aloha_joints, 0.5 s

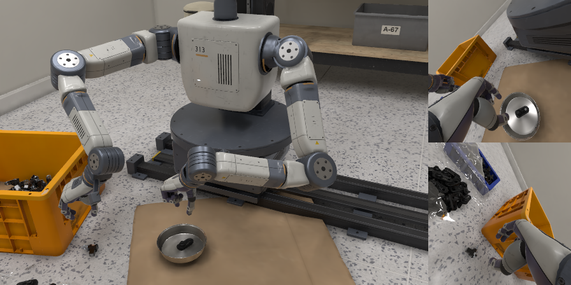R joints 89 23 -120 85 -111 92 -57, 557 -219 161, -23 -13 -97, 49 -87 0, 45, tips 15 17 124, 24 77 125, 6 77 125, -10 40 66, -21 39 60. L joints 33 25 -44 103 74 -87 -54, 420 33 169, -1 -2 -100, 30 95 -2, 21, tips 15 -21 125, 15 -72 125, 6 -43 74, -10 -40 66, -21 -39 60. Torso joints 28. Base. Camera 1207 564 885, -77 -42 -48, -46 89 -3
[0.580, 0.432, -0.771, 1.805, 1.289, -1.521, -0.940, 0.22, 0.015, -0.021, 0.125, 0.015, -0.072, 0.125, 0.006, -0.043, 0.074, -0.010, -0.040, 0.066, -0.021, -0.039, 0.060, 1.555, 0.406, -2.095, 1.487, -1.944, 1.613, -0.989, 0.47, 0.015, 0.017, 0.124, 0.024, 0.077, 0.125, 0.006, 0.077, 0.125, -0.010, 0.040, 0.066, -0.021, 0.039, 0.060, 0.028, 0.000, 0.000, 0.000]

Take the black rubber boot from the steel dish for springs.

[0.505, 0.385, -0.834, 1.615, 1.213, -1.377, -1.111, 0.22, 0.014, -0.021, 0.125, 0.015, -0.072, 0.126, 0.006, -0.043, 0.075, -0.010, -0.040, 0.067, -0.021, -0.039, 0.060, 1.381, 0.340, -2.144, 1.313, -2.031, 1.480, -0.965, 0.47, 0.015, 0.017, 0.124, 0.024, 0.076, 0.125, 0.006, 0.077, 0.125, -0.010, 0.041, 0.066, -0.021, 0.039, 0.060, 0.028, 0.000, 0.000, 0.000]
